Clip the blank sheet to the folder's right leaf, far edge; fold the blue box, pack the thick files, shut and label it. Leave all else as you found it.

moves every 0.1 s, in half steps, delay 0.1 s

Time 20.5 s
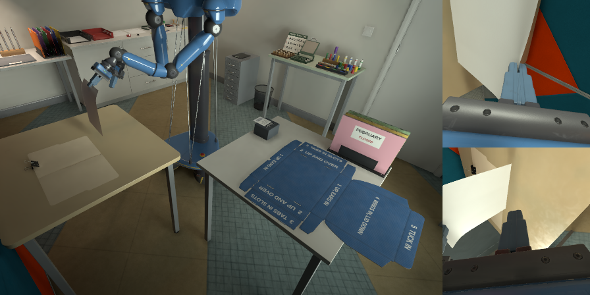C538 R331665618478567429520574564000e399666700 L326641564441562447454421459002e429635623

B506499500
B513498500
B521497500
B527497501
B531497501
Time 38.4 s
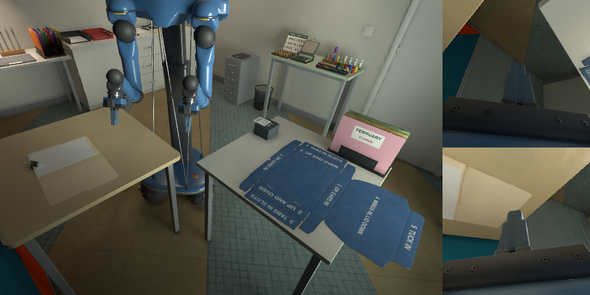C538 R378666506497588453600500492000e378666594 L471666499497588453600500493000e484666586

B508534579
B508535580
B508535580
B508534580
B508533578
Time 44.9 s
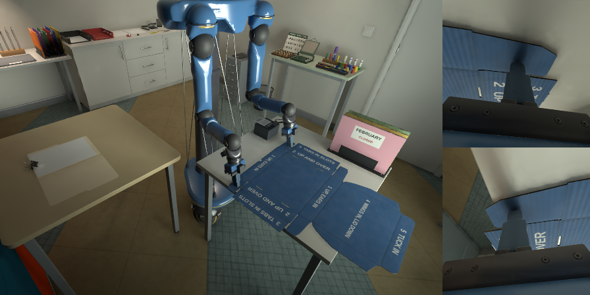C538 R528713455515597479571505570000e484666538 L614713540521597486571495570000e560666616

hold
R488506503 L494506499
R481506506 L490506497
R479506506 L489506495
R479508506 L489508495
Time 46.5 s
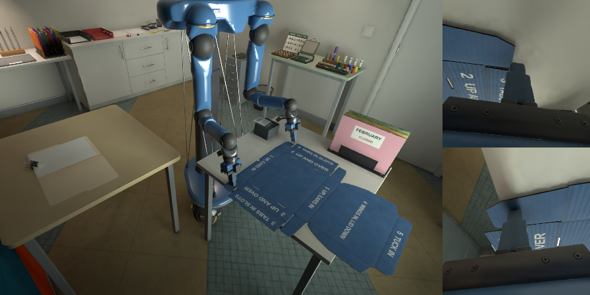C538 R523713456514597479571505570000e482666541 L623711550526595482571494570000e557666621

L491506491
L489500489
L495496492
L497490494
L497480494
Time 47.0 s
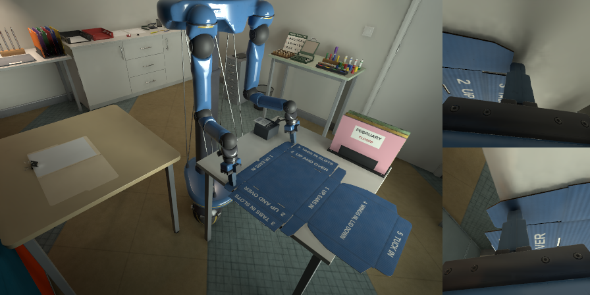C538 R523713456514597479571505570000e482666541 L622713549527595483571492570000e556666621

L493466495498500502500
L489452489496500502500
L482440482496500502500
L475434472
L464434461496500504500
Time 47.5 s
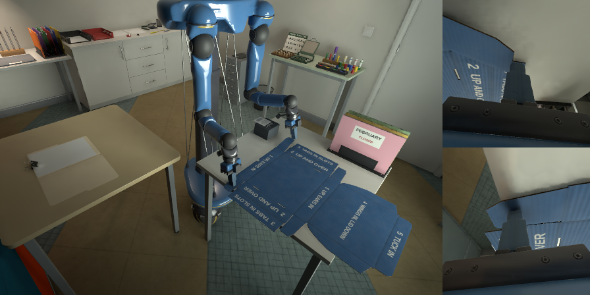C538 R523713456514597478571506570000e482666541 L620702547526595482571494570000e558666619

L455440452
L444454445496502504500
L438470440496502504500
L433492434496500504500
L433516432497500506500
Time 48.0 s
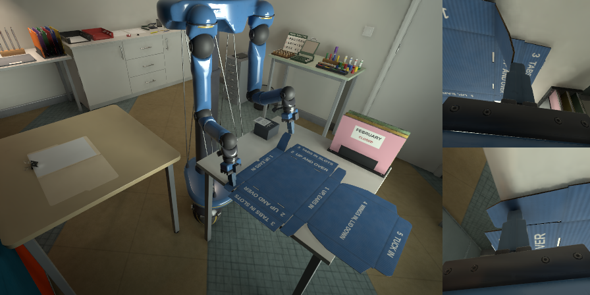C538 R523713456514597478571506570000e482666541 L608687535524595479571497570000e562666612

L437532436495500507500
L442542442493500507500
L451552451493500507500
L460560460494500505500
L471560473494500505500
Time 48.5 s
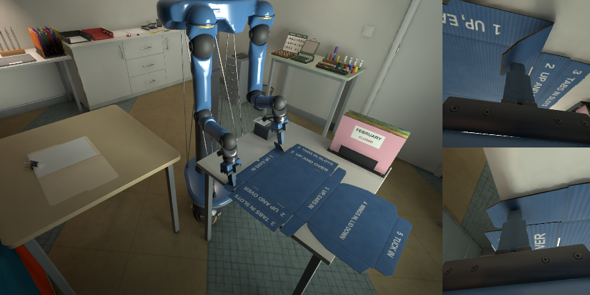C538 R523713456514597479571505570000e482666541 L591697519519595475571504570000e561666607

L480554482494502505500
L489542489496502504500
L495530492
L498516496
hold
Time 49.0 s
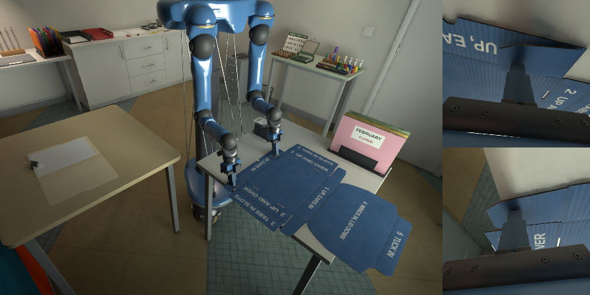C538 R523713456514597479571505570000e482666541 L586710514516595472571509570000e561666608

hold
R501492486
R495482470
R475484452498502502500
R456496446
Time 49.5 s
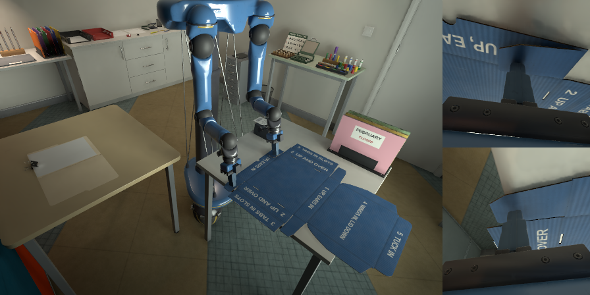C538 R523712454514597479571505570000e484666538 L586710514516595472571509570000e561666608

R464510459
R482522482
R500516500
R511504511 L500506500
hold
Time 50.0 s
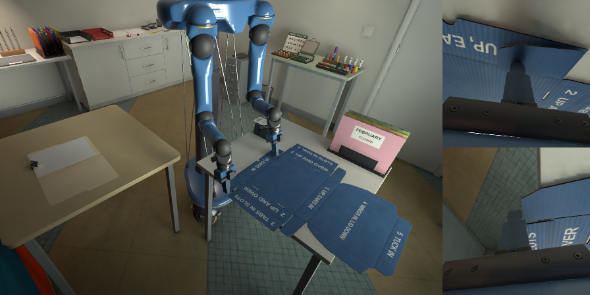C538 R516714445513597478572506570000e484666533 L586710514516595472571509570000e561666608

R507498505500498500500
R507490505
R507482505
R509468507502500498500
R513452513504500496500
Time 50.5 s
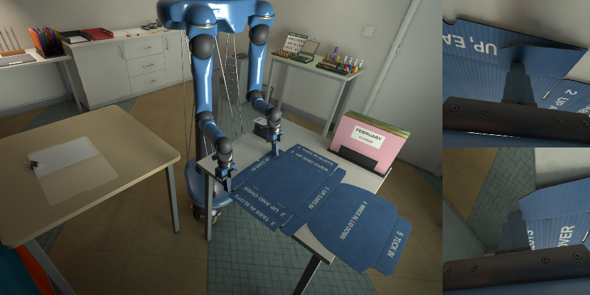C538 R516711446512597477571508570000e484666534 L586710514516595472571508570000e561666608

R520440520
R529436527504500496500
R540438536506500495500
R549444545
R558458554504500496500
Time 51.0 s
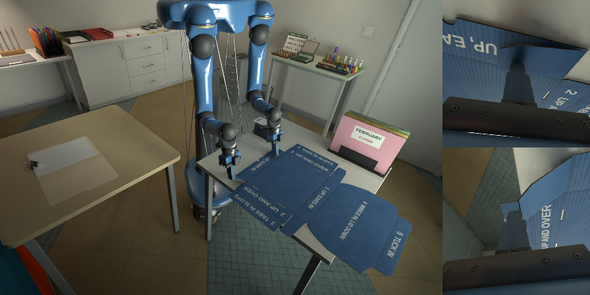C538 R522695451514597479571505570000e485666532 L586710514516595472571509570000e561666608

R562472560504500496500
R567496564506500495500
R569514563506500495500
R562528560505500493500
R556542557507500493500
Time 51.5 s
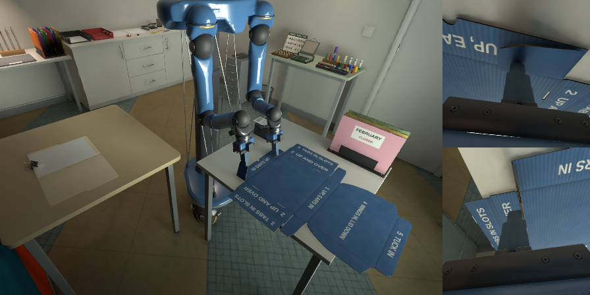C538 R539689467516597482572501570000e486666536 L586710514516595472571509570000e561666608

R549554549507498493500
R540562538505498493500
R529566527505500493500
R520562518505500493500
R509538509
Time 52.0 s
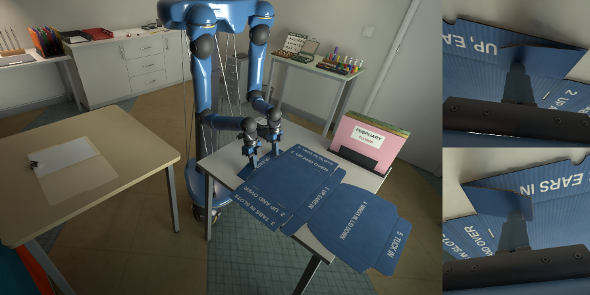C538 R551704480522597487571493570000e483666541 L586710514516595472571509570000e561666608

hold
R502500500
hold
hold
R501458492493502495500 L504460498498500498500
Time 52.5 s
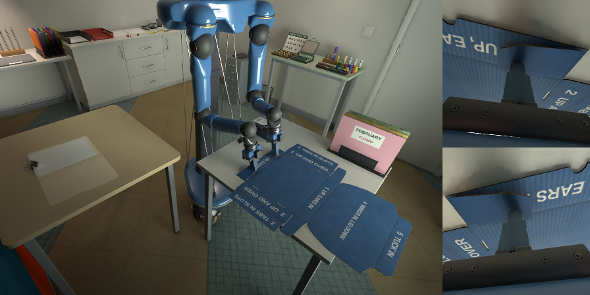C538 R552709481523597489571491570000e482666542 L586710514516595472571509570000e561666608

R504416483489502489500 L511416493495500494500
R511416473487502487500 L526410481493498493500
R522432460487502489500 L539430470493498491500
R534454438487500491500 L557458450493500489500
R540472420487500493500 L574480434493500487500
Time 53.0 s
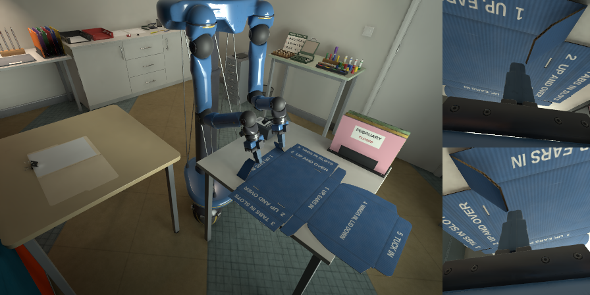C538 R556691473532592478571492570000e484666540 L593691509522592467571508570000e562665602

R543484411487502495500 L581492427490498485500
R541490409487502495500 L579498430490498485500
R533496410487500493500 L576504436491500487500
R523502407487500493500 L575510444491500489500
R514512404485500493500 L571518450489498491500
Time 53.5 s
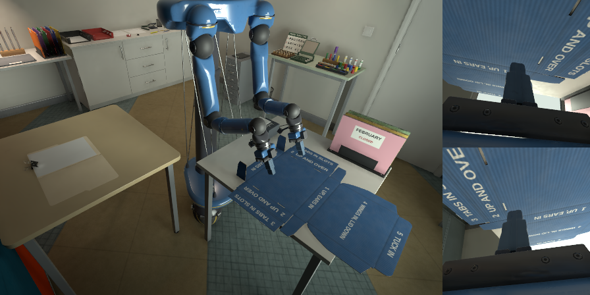C538 R566688451536588468571496570000e496664526 L613691491533586461572505570000e569660587

R508520401485500495500 L570526455489498491500
R502528399487500495500 L569532463489500491500
R496532398487500495500 L567534465487500493500
R494532398487500495500 L565536467487500495500
R493532396487502495500 L565536469489500493500
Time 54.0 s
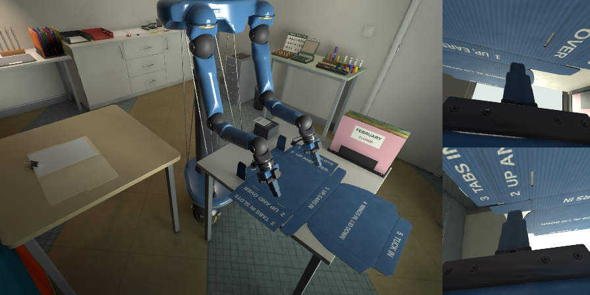C538 R568694420541581457571501570000e501659513 L635699478540578452571507570000e576655579

R496534398487502495500 L561536470489500493500
R500538403487500495500 L553536472489498495500
R508540419487500493500 L540532480494498497500
R513540430489500493500 L529528485496500496500
R513542450491500495500 L517524490
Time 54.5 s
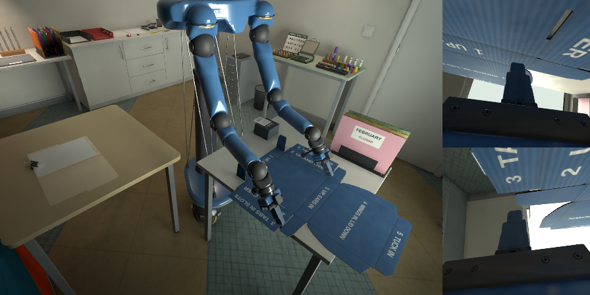C538 R569705394545573448571506570000e506649496 L649708471544572447571508570000e585648571

R509542473494500499500 L510522497
R510532495 L504516500
R513512511
R511502513
R507500505500500500500
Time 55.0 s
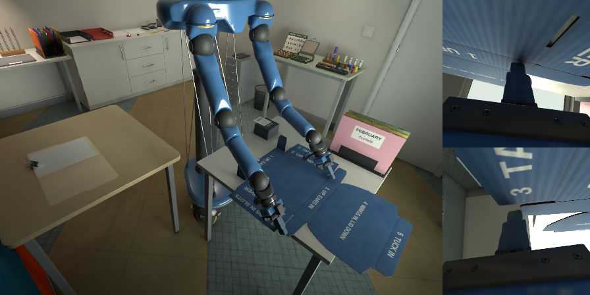C538 R571712389546570446571507570000e511640487 L651711469545571445571509570000e588644567

R506496503
R506488503
R507474507502498498500
R511460509
R516448516504500498500
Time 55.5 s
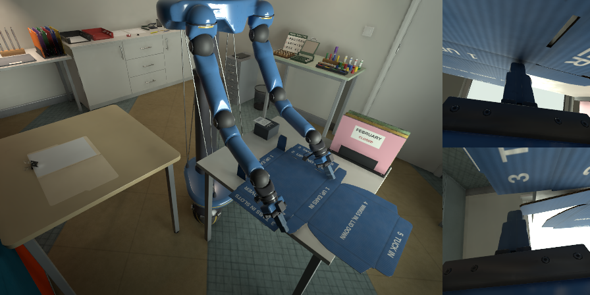C538 R572707390546570446571507570000e510642489 L651711469545571446571508570000e588644567

R525440524504500498500
R534440533504500498500
R544442542504500496500
R553452551504498496500
R560466556504498498500
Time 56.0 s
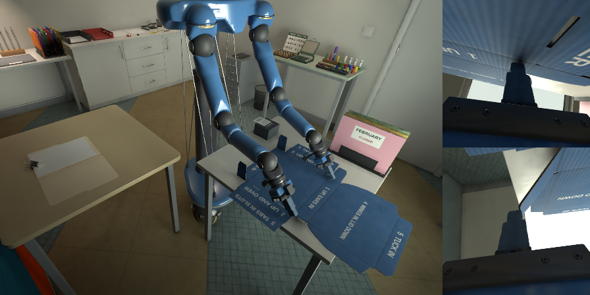C538 R580689398548570447572504569000e510648496 L651711469545571446571508570000e588644567

R565486562506500497500
R569508565508500495500
R567532564508498495500
R560554560510498495500
R551572551512500495500
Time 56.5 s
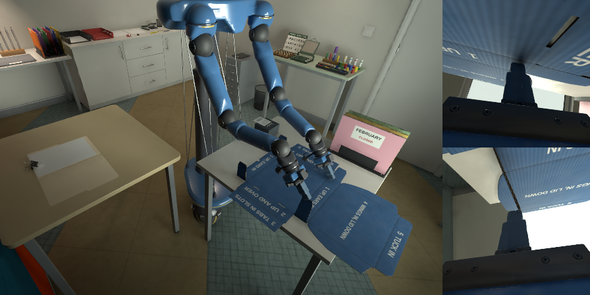C538 R598686415552569450571497570000e515650503 L651711470545571445571509570000e588644567

R540586540512500495500
R527588527510500495500
R522570516508500495500
R513548513506500497500
R507536509502500498500
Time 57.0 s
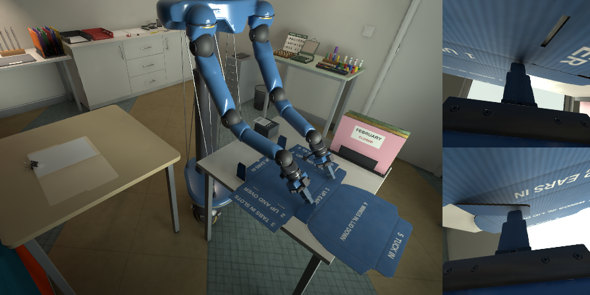C538 R607705423556570455571487569000e519649506 L651711469545571446571508570000e587645567

R505524506
hold
R498502498 L504502496500500500510
R498502498 L504502496500500500505
hold
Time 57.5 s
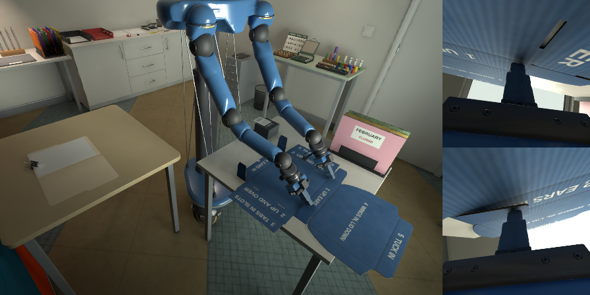C538 R607708424557569456571486569000e519649505 L651711470545571445571509570000e587645567

hold
hold
R503508494
R507512487502502500500
hold
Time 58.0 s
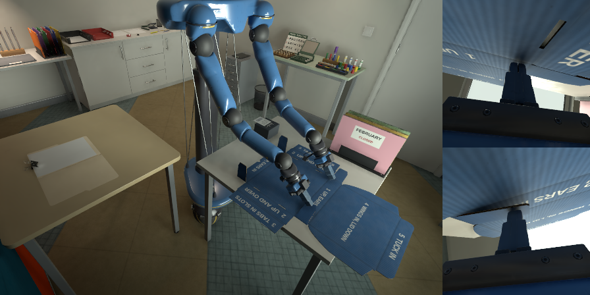C538 R608708423557569455571486569000e520648505 L652711469545571445571509570000e588644567

R500512498
hold
hold
L515494505511500491500
L531486513518500484500
L549488527515500486500
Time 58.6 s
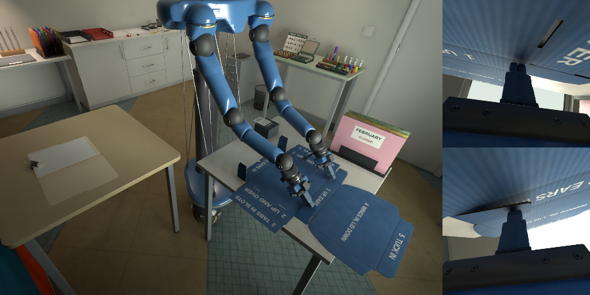C538 R608708422557569455571486569000e521647503 L653711470547571448572504570000e588644567

L563496546507500493500
L568500557
L572500559500500498500
L570502559
L564506554502500498500
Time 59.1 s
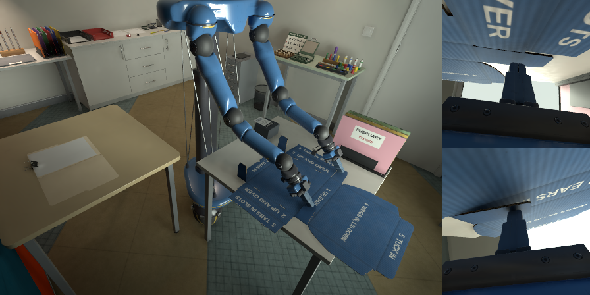C538 R608708422557569455571486569000e521647503 L670709483552571452572494570000e593645572

L544516536
L520522514500500498500
L498518496
L489506487
L489506487
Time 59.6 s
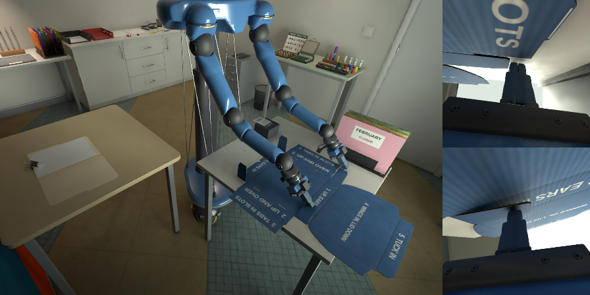C538 R608708422557569455571486569000e521647503 L679712491553570453572493569000e598645575

L493504491
L493496493
L493486493
L491468491498500502500
L489452487
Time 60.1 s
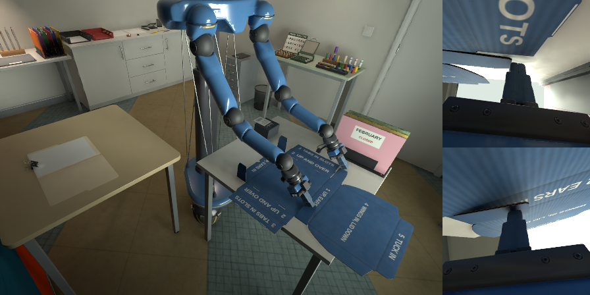C538 R609708422557569455571486569000e521647503 L678711490553571453571492570000e597645575

L482440478496502504500
L473436471
L464438461496500504500
L455444452
L444456443
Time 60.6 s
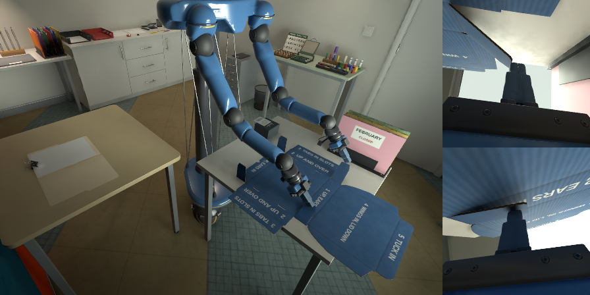C538 R608708422557569455571486569000e521647503 L673694485551571452571496570000e593648575

L437472436496502504500
L435490432494500505500
L435510434495500507500
L439528438495500507500
L444542445493500507500
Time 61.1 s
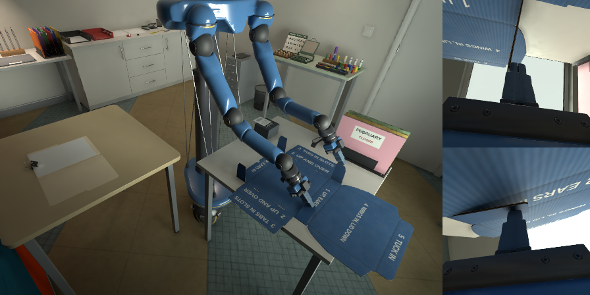C538 R608708422557569455572486568000e521647503 L656688468549571449572501570000e588645567

L451554453491502509500
L460564460491502509500
L473566471493500509500
L482562480495500507500
L489540489496500504500
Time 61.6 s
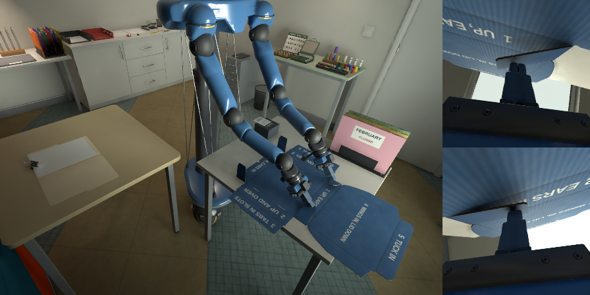C538 R608708422557569455572486568000e521647503 L644703456544570444571511569000e586638558

hold
hold
hold
hold
hold
